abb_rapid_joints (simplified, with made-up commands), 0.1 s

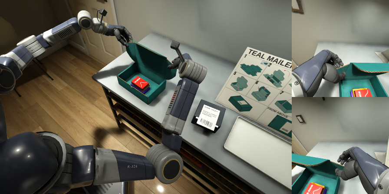R joints 35 66 -48 71 71 -64 32, 665 -139 1024, 4 70 -72, 100 -3 3, 21, tips 15 29 124, 21 65 125, 4 65 125, -13 65 121, -27 67 109. L joints 46 77 -70 79 75 -52 58, 654 146 1025, 13 -70 -71, -97 -22 4, 21, tips 15 -28 124, 21 -63 125, 4 -65 125, -12 -66 121, -28 -67 109. Torso joints 530. Base. Camera 184 -419 1505, 43 41 -80, 67 -74 -3
T_ROB_R: MoveAbsJ [35.2,65.8,-47.7,70.6,71.3,-64.0,32.3], v10, fine, tool0;
T_ROB_R: g_MoveTo 21.2;
T_ROB_R: Set_thumb [14.8,28.7,123.9];
T_ROB_R: Set_index [21.3,65.4,125.1];
T_ROB_R: Set_middle [4.1,64.5,124.8];
T_ROB_R: Set_ring [-12.6,64.8,121.3];
T_ROB_R: Set_little [-27.2,66.8,108.9];
T_ROB_L: MoveAbsJ [45.5,77.0,-70.3,79.4,75.4,-52.4,57.8], v10, fine, tool0;
T_ROB_L: g_MoveTo 20.7;
T_ROB_L: Set_thumb [15.1,-28.0,124.0];
T_ROB_L: Set_index [21.0,-62.6,125.1];
T_ROB_L: Set_middle [4.1,-64.8,125.2];
T_ROB_L: Set_ring [-12.2,-65.6,121.2];
T_ROB_L: Set_little [-27.9,-67.2,109.1];
Set_torso [530.5];
Set_base [0.0,0.0,0.0];

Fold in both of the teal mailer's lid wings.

T_ROB_R: MoveAbsJ [34.5,64.5,-48.3,71.2,70.1,-62.9,32.9], v150, fine, tool0;
T_ROB_R: g_MoveTo 15.6;
T_ROB_R: Set_thumb [14.8,31.7,123.9];
T_ROB_R: Set_index [21.4,61.3,125.1];
T_ROB_R: Set_middle [4.1,60.6,124.8];
T_ROB_R: Set_ring [-12.6,60.8,121.3];
T_ROB_R: Set_little [-27.2,62.8,108.9];
T_ROB_L: MoveAbsJ [44.3,76.1,-71.1,79.0,73.8,-51.3,58.8], v150, fine, tool0;
T_ROB_L: g_MoveTo 14.4;
T_ROB_L: Set_thumb [15.1,-31.0,124.0];
T_ROB_L: Set_index [21.0,-58.6,125.1];
T_ROB_L: Set_middle [4.1,-59.8,125.2];
T_ROB_L: Set_ring [-12.1,-61.6,121.2];
T_ROB_L: Set_little [-27.9,-62.2,109.1];
Set_base [0.1,-0.2,0.0];
